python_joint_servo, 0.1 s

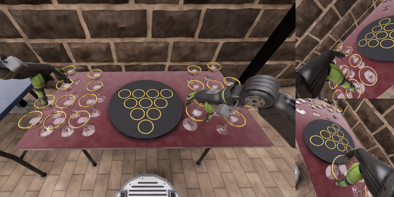R joints 33 59 -21 135 68 -85 21, 383 -208 148, 0 0 -100, 83 56 0, 80, tips 15 -1 124, 24 94 125, 6 94 125, -10 41 57, -21 40 52. L joints 51 81 -25 124 82 -83 29, 406 338 249, 0 0 -100, -99 17 0, 96, tips 15 12 123, 24 -105 124, 6 -106 125, -10 -40 66, -21 -39 60. Torso joints 296. Base. Head 0 48. Camera 99 0 545, 67 0 -74, 0 -100 0
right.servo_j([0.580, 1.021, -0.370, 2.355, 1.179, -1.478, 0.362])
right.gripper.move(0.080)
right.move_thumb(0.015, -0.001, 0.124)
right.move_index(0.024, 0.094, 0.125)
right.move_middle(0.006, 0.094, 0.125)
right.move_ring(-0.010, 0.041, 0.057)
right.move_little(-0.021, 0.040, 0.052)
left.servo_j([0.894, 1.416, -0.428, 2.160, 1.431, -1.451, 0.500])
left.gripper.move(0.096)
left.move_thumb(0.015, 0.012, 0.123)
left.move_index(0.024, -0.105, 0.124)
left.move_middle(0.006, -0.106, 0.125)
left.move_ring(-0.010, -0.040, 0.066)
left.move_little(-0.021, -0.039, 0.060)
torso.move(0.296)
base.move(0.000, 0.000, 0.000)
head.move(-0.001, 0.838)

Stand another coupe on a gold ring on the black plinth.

right.servo_j([0.750, 0.838, -0.527, 2.377, 1.063, -1.635, 0.530])
right.gripper.move(0.066)
right.move_thumb(0.015, 0.015, 0.125)
right.move_index(0.023, 0.085, 0.126)
right.move_middle(0.006, 0.087, 0.125)
right.move_little(-0.021, 0.041, 0.052)
left.servo_j([0.782, 1.505, -0.443, 2.196, 1.488, -1.272, 0.391])
left.move_index(0.023, -0.106, 0.124)
left.move_ring(-0.010, -0.040, 0.067)
head.move(-0.001, 0.841)
